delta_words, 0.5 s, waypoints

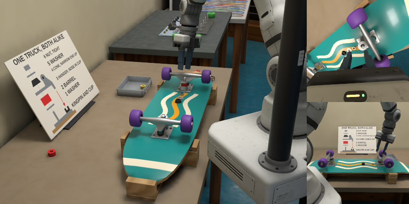R 105 496 1367, -12 97 -19, 67 22 70, 34. Base. Camera 1489, -1 43 90, 100 3 0

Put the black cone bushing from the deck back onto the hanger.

R left 23 down 21 near 77 tipaway 4 cw 44 tipright 8 B500500500
